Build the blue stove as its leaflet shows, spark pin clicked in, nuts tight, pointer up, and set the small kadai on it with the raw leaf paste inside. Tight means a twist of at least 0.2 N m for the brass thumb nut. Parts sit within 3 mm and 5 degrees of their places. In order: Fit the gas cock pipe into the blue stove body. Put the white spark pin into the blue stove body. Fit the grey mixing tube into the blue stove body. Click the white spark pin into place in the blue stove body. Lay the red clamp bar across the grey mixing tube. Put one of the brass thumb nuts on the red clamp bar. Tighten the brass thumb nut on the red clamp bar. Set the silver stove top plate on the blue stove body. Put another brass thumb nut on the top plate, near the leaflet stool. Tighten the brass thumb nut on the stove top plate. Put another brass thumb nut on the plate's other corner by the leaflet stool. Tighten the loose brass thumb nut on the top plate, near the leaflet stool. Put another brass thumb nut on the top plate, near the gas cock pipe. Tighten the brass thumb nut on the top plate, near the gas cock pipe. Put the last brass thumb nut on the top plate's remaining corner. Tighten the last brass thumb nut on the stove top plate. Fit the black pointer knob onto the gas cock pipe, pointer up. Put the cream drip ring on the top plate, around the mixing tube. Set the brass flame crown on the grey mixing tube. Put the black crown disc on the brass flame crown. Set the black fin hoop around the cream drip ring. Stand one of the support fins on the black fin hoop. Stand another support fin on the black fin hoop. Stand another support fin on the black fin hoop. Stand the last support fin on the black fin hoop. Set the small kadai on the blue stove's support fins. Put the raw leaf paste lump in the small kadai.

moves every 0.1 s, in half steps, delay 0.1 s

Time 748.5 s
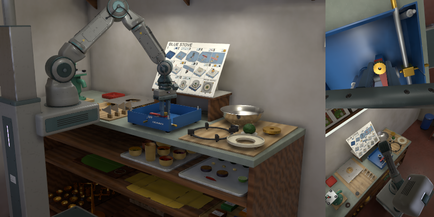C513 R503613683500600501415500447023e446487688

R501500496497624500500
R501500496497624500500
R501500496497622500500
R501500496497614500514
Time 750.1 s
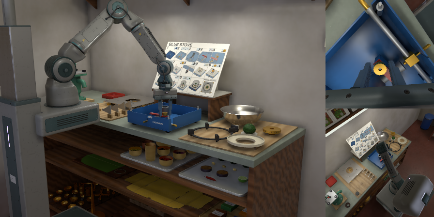C513 R503613683500600500405500468036e445488691

R500500500501376501500
R500500500501378501500
R500500500501378501500
R499500501501378501500
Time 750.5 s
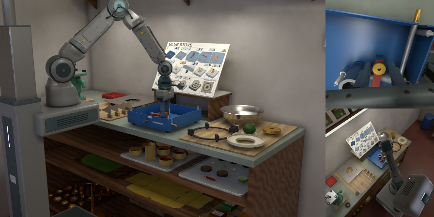C513 R503613683500600500465500406036e448485681

R499500501501378501500
R500500500503378500500
R500500500503378500500
R500500500500378500500
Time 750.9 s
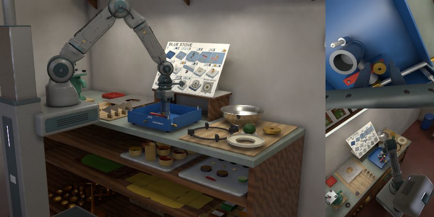C513 R503613683500600500550500413036e450484672

R501500501500378500500
R500500503501378501500
R500500500503378500500
R499500499501378499500
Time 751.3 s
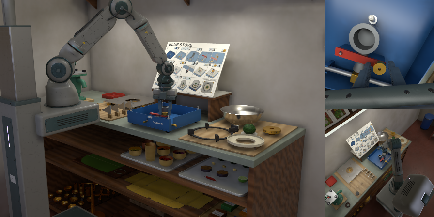C513 R503613683500600500599500483036e453485663

R499500499500378500500
R499498501500376500500
R501500501501376501500
R500500500501386501500
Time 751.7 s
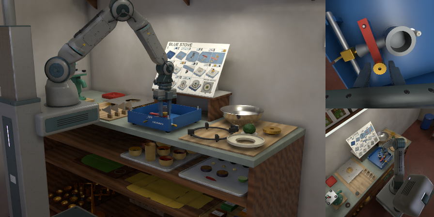C513 R503613683500600499575500566036e455486653

R500500500503428500500
R500500500501472499500
hold
hold
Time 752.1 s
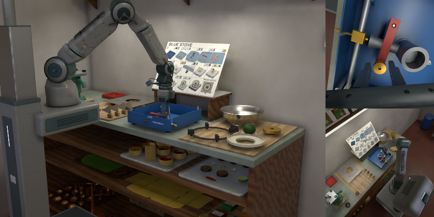C513 R503613683500600500530500595036e456488647

R500500500500500500464
hold
hold
hold
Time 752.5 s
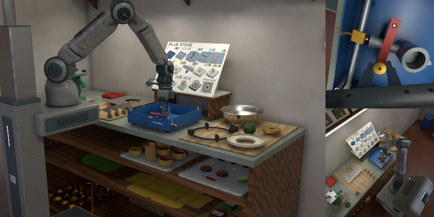C513 R503613683500600500530500596025e456488647

R499498501500510500500
R499500501500550500500
R500500500499594501500
R500500500499618501500
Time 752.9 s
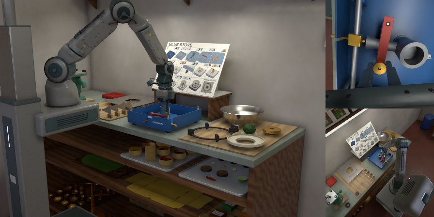C513 R503613683500600500551500586025e456488649

R500500500499622501500
R500500500497622500500
R500500500497622500500
R500500500497624500500
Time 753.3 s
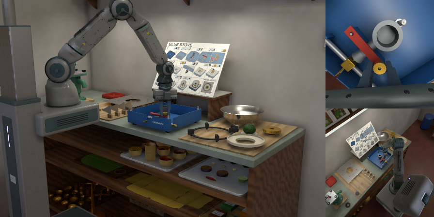C513 R503613683500600500599500516025e454485658

R500500500500624500500
R500500500500622500500
R500500500497622500500
R501498499497622500500
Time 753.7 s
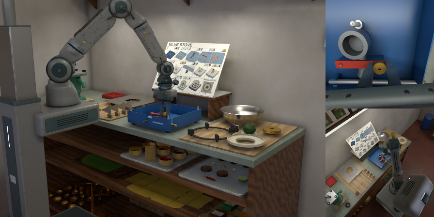C513 R503613683500600500575500434025e451484667

R501498499497622500500
R501498499499622499500
R501498499499624499500
R501498499499624499500
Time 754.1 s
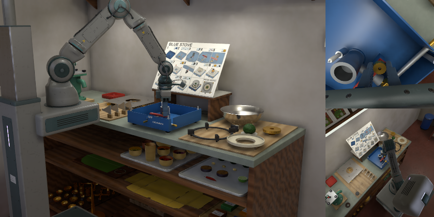C513 R503613683500600500497500400025e449485677

R500498497497622500500
R500498497497622500500
R500498497497622500500
R500498497497622500500
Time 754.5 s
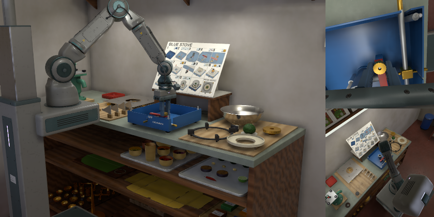C513 R503613683500600501421500439025e447486686

R501498496497622500500
R501498496497624500500
R501498496497624500500
R501498496497622500500
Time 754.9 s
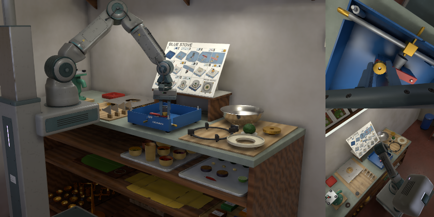C513 R503613683499600501403499523025e444490696

R501498496497614500515
R501498496499574499511
R499500499499528499500
hold
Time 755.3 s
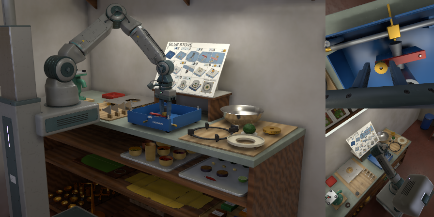C513 R503612683500600501437500577036e442494703

R499502499499500501500
hold
R500500500
hold
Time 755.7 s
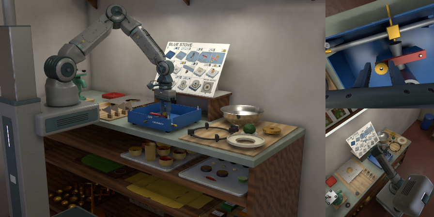C513 R503613683500600500437500578036e442494704

hold
R499500501500450500500
R499500501500402500500
R500500500501378501500
R500500500501378501500
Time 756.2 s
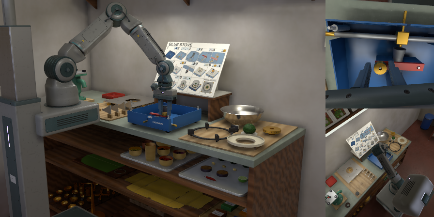C513 R503613683500600500410500543036e442492701

R500500500501376501500
R500500500503378500500
R500500500503378500500
R500500500501378501500
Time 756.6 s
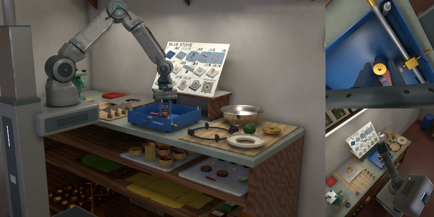C513 R503613683500600500409500458036e445488691

R500498500500376500500
R500498500500376500500
R500500500501378501500
R500500500501378501500
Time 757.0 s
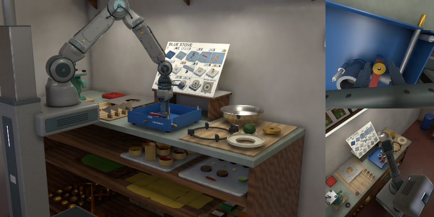C513 R503613683500600500476500403036e448485682

R500500500501378501500
R499500501501378501500
R499500501503378500500
R500500500501378499500
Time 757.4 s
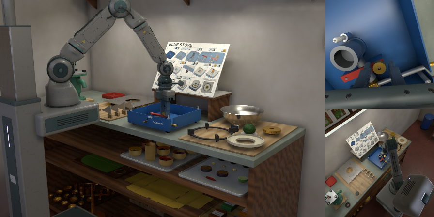C513 R503613683499600500559500419036e450484672

R500498500501378499500
R500500503500378500500
R500500500501378501500
R500500500501378501500
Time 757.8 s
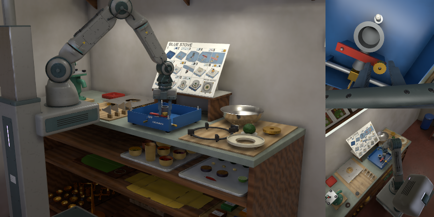C513 R503613683500600500600500494036e452484663

R500500500501378501500
R499500501501376499500
R500500500501376499500
R500500500500386500464
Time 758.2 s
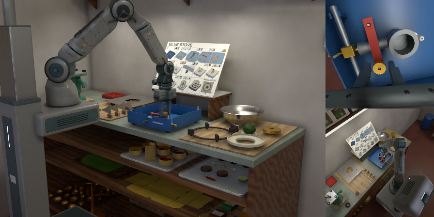C513 R503613683500600500567500574036e455486653

R500500500500428500500
R500500500501472501500
hold
R500500500500508500500
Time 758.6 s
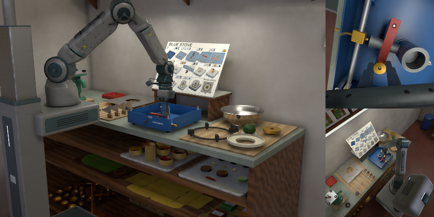C513 R503613683499600500530500595024e456488647

R500500500499550499500
R500500500499594499500
R500500500500618500500
R500500500500624500500
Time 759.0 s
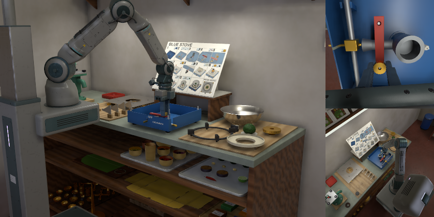C513 R503613683500600500568500574024e455487651

R500500500497624500500
R500500500497622500500
R500500500497622500500
R500500500500622500500
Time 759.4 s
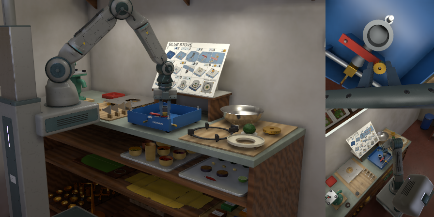C513 R503613683500600500600500494024e453485660

R500500500500622500500
R500500497497622500500
R500500497497624500500
R500500497497624500500
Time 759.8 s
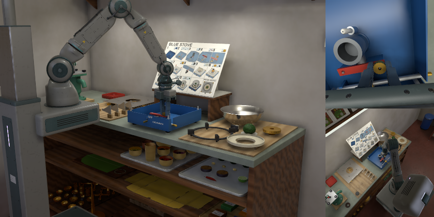C513 R503613683500600500559500419024e451484670

R500500497499622499500
R500500497497622500500
R500500497497622500500
R500500497497622500500
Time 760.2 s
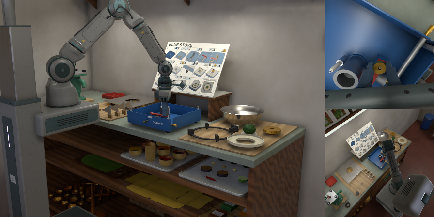C513 R503613683500600500475500403024e448485679

R500500497499622499500
R500500497499624499500
R500500497497624500500
R500500497497622500500
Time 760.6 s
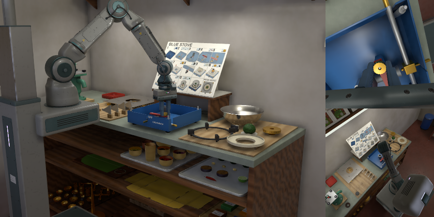C513 R503613683500600500409500458024e446487688

R500500497497622500500
R500500497499614499500
R501498496499574499500
hold
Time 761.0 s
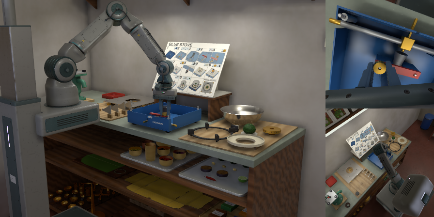C513 R502613683500600500408500538024e443491698

hold
hold
R501498496499548499500
R501498496499590499514
